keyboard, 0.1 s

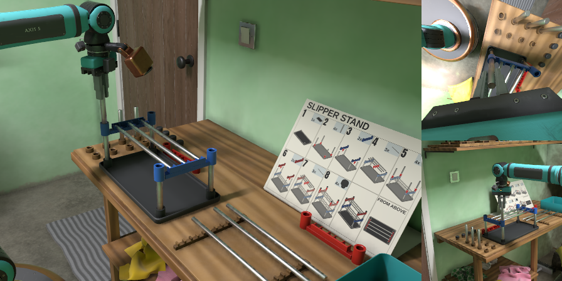R -317 410 1220, 0 100 0, 41 0 91, 15. Base. Camera 671, 1 41 91, 100 -2 0

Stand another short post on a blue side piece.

> f3 x15
